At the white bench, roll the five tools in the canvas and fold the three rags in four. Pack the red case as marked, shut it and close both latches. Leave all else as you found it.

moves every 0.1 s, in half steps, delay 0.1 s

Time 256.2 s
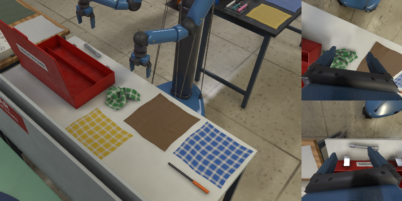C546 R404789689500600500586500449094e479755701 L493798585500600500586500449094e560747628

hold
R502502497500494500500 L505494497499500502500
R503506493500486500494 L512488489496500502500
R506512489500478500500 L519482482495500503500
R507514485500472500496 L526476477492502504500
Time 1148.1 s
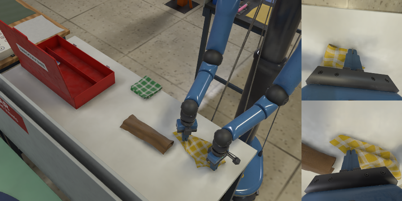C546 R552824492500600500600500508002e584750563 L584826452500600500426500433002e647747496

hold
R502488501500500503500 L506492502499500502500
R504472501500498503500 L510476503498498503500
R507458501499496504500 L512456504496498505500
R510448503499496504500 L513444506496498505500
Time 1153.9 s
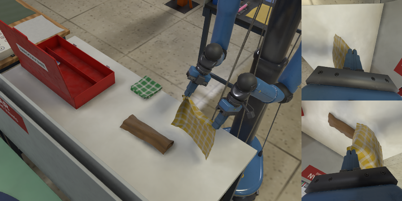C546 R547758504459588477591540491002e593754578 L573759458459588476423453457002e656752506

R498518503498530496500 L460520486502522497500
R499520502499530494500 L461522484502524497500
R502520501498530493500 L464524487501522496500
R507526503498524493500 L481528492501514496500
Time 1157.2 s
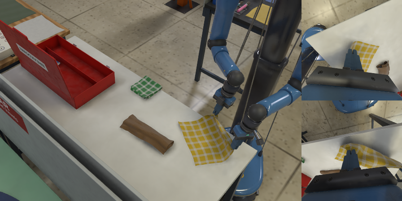C546 R591803518476597493571513430002e596754601 L606806467477597493407476473002e682755521

R481496495501502496500 L483496496502500497500
R471494492501502493500 L474496494502502494500
R465494493501504493500 L469496493502502494500
R463494491501504493500 L468496492503500493500
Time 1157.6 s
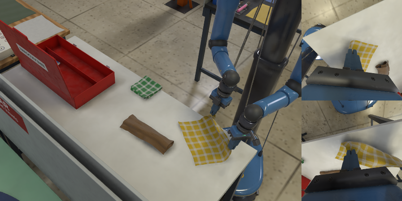C546 R586802517480598494570510429002e597754600 L601805466480598494406479473002e678755518

R463494491501504493500 L469496493502500491500
R465496493501506493500 L469498493501500493500
R465500493502506494500 L469502493502500494500
R465506493502506494500 L469506493502500494500
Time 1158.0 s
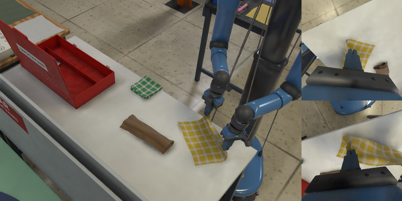C546 R578801515486599495568506427002e598755597 L594805465485599496405485472002e670755513

R465510493501506493500 L469510493502500494500
R466512491499506494500 L469512493502500494500
R465512493501506496500 L469512493502500494500
R465512493502506494500 L471512495502500494500
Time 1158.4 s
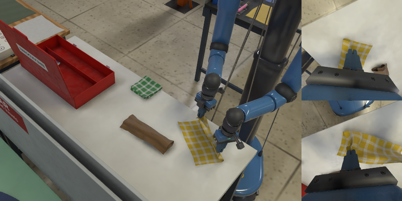C546 R570804513490599497565504424002e598755592 L587807463490599498405490472002e662753508

R465512493502506494500 L472512493501500496500
R467514494501508496500 L472512493499500494500
R468516492501508496500 L472514493501500493500
R471522492501508496500 L475518493
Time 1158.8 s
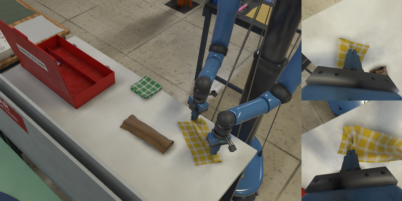C546 R563807512495600498561502421002e596755587 L581810462494600499404494472002e654751504

R472526493501508496500 L478522495501500496500
R475528496501508496500 L478524495501500496500
R477528494500510497500 L479524494501500496500
R478528495500510497500 L481524495
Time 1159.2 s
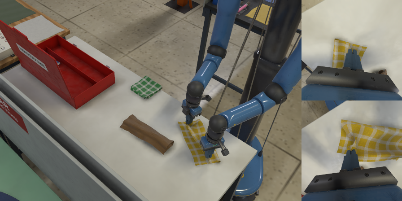C546 R556813510499600499556500417002e593755582 L576815461498600500404498472002e647748500

R481530495500508497500 L484524495501500498500
R485530496501508498500 L488524496
R490530497500508500500 L493522497
R493526499 L496520499
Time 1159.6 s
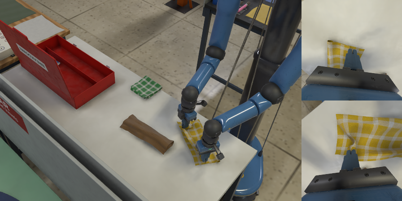C546 R553820509500600500550500414002e591754579 L572821460499600501404500472002e641745498

R494518501500504500500 L496514499
R497510500 L498508499
hold
hold
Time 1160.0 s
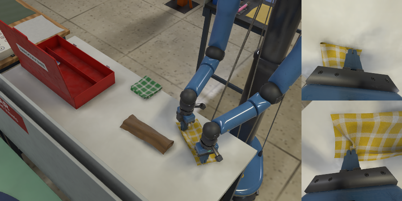C546 R552824508501600500548499413002e590754578 L572824460499600501404499472002e640744497

hold
R503496505
R505494509
R506492512
R506490515502502501500
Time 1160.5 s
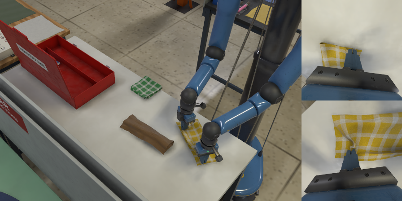C546 R552823509500600500549499413002e591754579 L572824460499600501404499472002e640745497

R506492518
R506496518
R506504518
R506510518
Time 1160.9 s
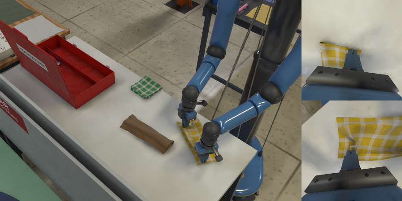C546 R554821512500600500548500412002e593755582 L571824460499600501404499472002e640745497

R505510517
R502506514
R500504513
hold
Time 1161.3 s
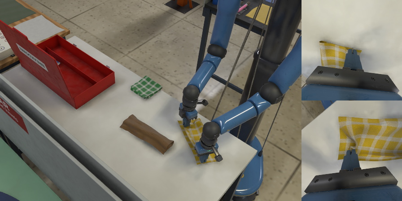C546 R555823514500600499549499413003e594755584 L571824460499600502404499472002e640745497

hold
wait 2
R499506504 L503502490497500498500
R498512499504502501500 L503506490495500496500
R498514496 L504508488
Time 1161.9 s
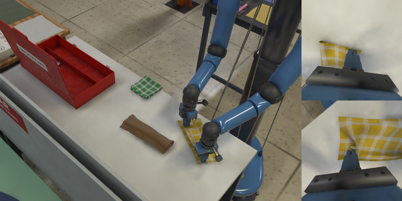C546 R555824514500600499549499413003e594755584 L571824460499600502404500472002e639744497

R499512494504502501500 L503508490494500498500
R500512500 L502504491
hold
R499512504
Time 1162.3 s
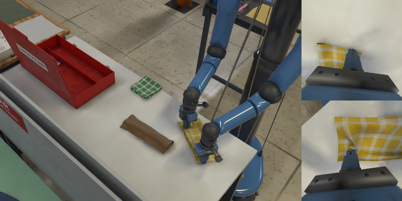C546 R555824512500600501548501412003e593754582 L572826460500600499404500472002e639744497

hold
R501512506503500500510 L499500494498500499510
R499512507503500500506 L498500493498498499506
R498514509502500501516 L498500493498498499513
R497514510 L495500493
R497508507500500500520 L491500498500500500519
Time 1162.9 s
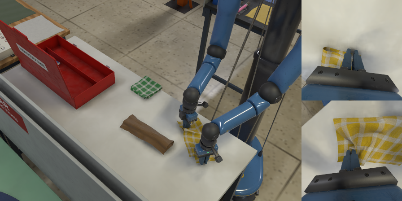C546 R555826514500600501548501413011e593755582 L572826459501600499404500471007e638744496

R498504509 L493500499
R498506509500500500526 L494500501500500500520
R498506509 L494500501
R498508509500500500506 L494500498500500500505
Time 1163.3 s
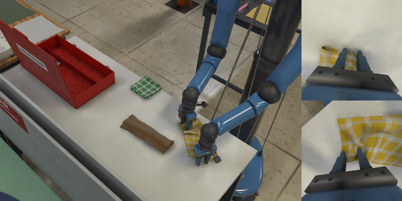C546 R554826515500600501548501413041e593755583 L570826458501600499404500471035e637743495

R498508506 L494500498
R499508504 L494500498
hold
R499508504
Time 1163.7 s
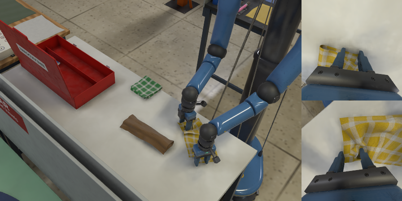C546 R554826516500600500548500412048e594755584 L569826458500600499404500471040e635742495

hold
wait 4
L497502500
hold
hold
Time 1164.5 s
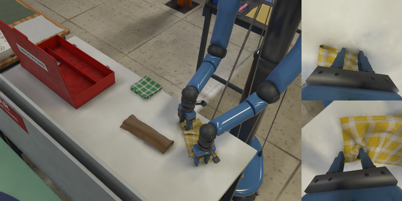C546 R554826516500600500548500412048e594755584 L569826458500600499404500471040e635742495

hold
R499496504 L499488502
R500484503 L499476504503500500503
R503470500502494501500 L504466508503496500500
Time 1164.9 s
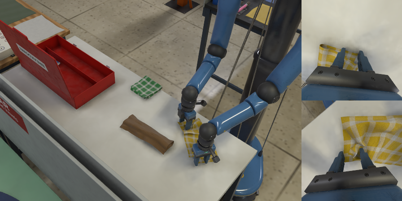C546 R554825516500600501548501412047e594755584 L569824459501600500404500471040e636742495

R505460497500486500500 L507460511500490500500
R509458495500478500500 L513460516500482500500
R512460494500472500500 L518462519500478500504
R513462493500470500500 L518464519500476500500
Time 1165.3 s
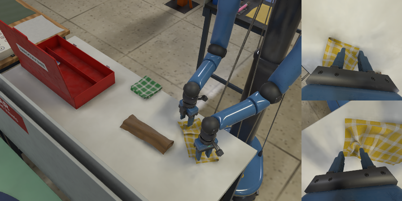C546 R555817516500600501559501419047e594755585 L571816461500600500408500462040e639745498

R512464492500472500500 L516466515500474500500
R508472493500478500500 L513472513500478500500
R504480495500484500500 L510480510501486498500
R502490497501490498500 L505490507501494498500
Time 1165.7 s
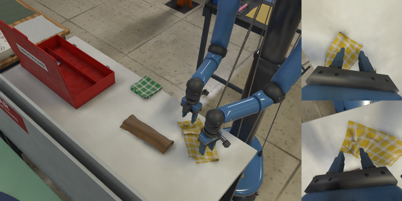C546 R557810514499600500574501432047e594755585 L574809465500600500415500447044e645748501

R501496498
L500500500
hold
R500500503500500500497
R499502504499492502497 L500502497500502500500
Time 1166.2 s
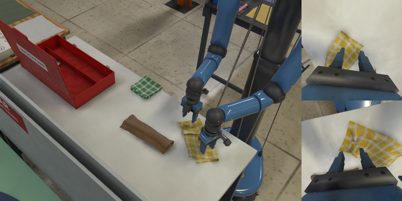C546 R558809514500600501576501435047e594755584 L574808465501600500416501445044e645748501

R496504505499484502500 L498506496500506500500
R494506508500476500500 L496508492500508503500
R493508509500470500500 L495510491500510503500
R491508508500468500500 L496512492500510500500
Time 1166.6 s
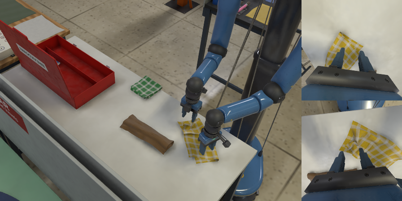C546 R557810515500600500583501444044e595755585 L574809464500600500414500448044e645748501

R491506508500468500500 L496512492500510500500
R493506509500468500500 L496512492500510500500
R493508509500468500500 L496512492500510500497
R494508508499468502500 L495510491500512500497
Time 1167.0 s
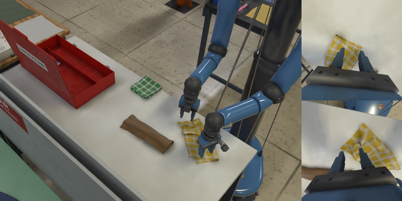C546 R555812517500600500594500466044e595755586 L573812462500600501410500455044e643747499

R494508508499468502500 L495510491499512502497
R493512509500468500500 L497514495499510502500
R493516509500468500497 L497516495500508500500
R494520508500468500500 L497516495500508500500
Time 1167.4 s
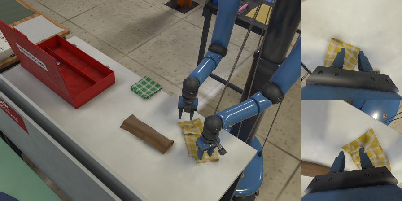C546 R553814519499600500600501491044e595755587 L572815460499600500407499463041e642746498

R495520506500468500500 L497516495500508500500
R495520506500470500500 L497516495500506500500
R493518505500474500500 L495514496500506500500
R493514505500478500500 L497512498500506500500
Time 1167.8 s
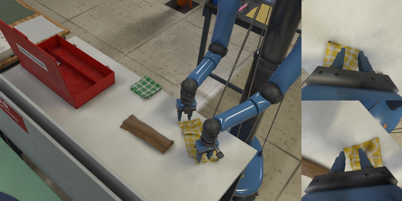C546 R552818520500600500599500515041e596755588 L571819459500600500405500469041e640745497

R496510505500484500500 L497508498
R500506503500492500500 L498504499500502500500
hold
hold
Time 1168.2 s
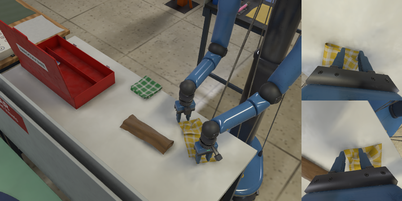C546 R551821521500600500596500527041e595755588 L570821458500600501404500472041e638744496

hold
hold
hold
L502500501
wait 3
R500508503500502500497 L503510500500506500500
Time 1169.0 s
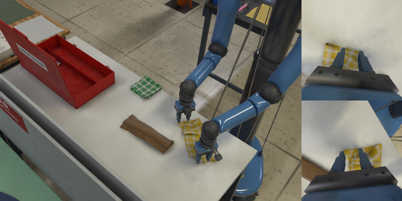C546 R551821521500600500596500527041e595755588 L570821459500600501404500472041e639744496

R499518507500506500496 L504520501498514499500
R499524507500506500500 L504522501497512500500
R500522503 L502520501499506502500
R500512500 L502514501
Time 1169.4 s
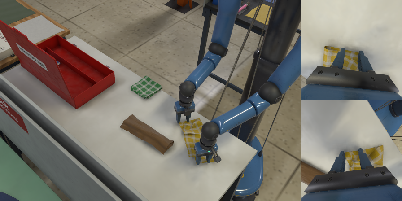C546 R551824522500600500597500524039e596755588 L571824459500600500402500479041e638744496

hold
hold
R502500501
hold
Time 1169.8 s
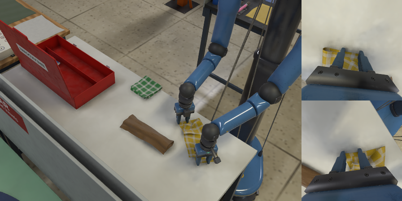C546 R551826522500600500597500524037e596755588 L571826459500600500402500479041e638744496

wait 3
R500502500 L500502500
L500504500
R500502500 L500504500
R500504500500502500494 L501504498500502500493
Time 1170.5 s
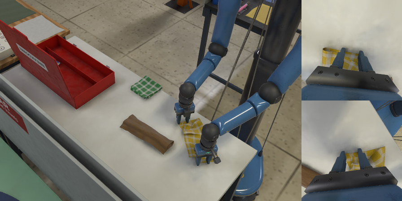C546 R551826522500600500597500524037e596755588 L571826459500600500402500479041e638744496

hold
R500504500 L500506500500500500500
R500506500 L500506500500500500504
hold
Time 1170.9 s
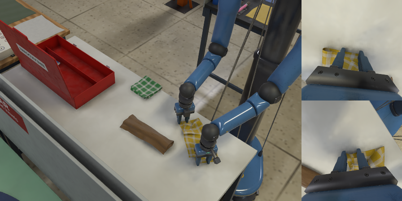C546 R551826522500600499597500523032e596755588 L571826459500600500402500480039e638743496

hold
R500506500502500501495 L500506500500500500494
hold
hold
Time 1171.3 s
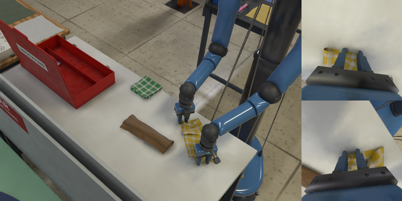C546 R551826522499600500597501523027e596755588 L571826459500600500402500480035e637743496

hold
hold
hold
R499504502500500500496 L500506500500500500495
hold
